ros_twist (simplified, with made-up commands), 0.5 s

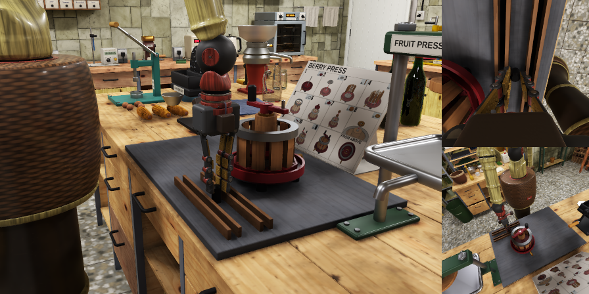R 348 -364 885, 0 0 -100, -100 2 0, 20. Base. Camera -98 -1048 1234, 53 79 -31, 83 -56 0

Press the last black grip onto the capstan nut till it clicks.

twist: {linear: {x: 0.001, y: -0.001, z: 0.039}, angular: {x: 0.00, y: 0.00, z: 0.00}}
gripper: {position: 0.000}
cmd_vel: {linear: {x: 0.000, y: 0.000}, angular: {z: 0.000}}
